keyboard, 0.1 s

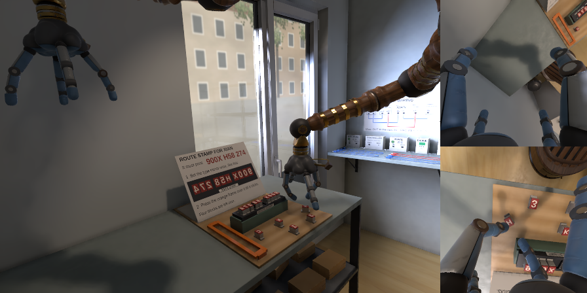R 309 400 905, 0 100 0, -100 0 -1, 36, tips 0 -28 179, 146 0 158, 0 27 179, -146 0 158. L -393 -51 607, 0 100 0, 78 0 62, 195, tips 0 110 179, 110 0 179, 0 -110 179, -110 0 179. Base. Camera 483, -1 18 98, 100 8 0

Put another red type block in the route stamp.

R> d4 f7 e4
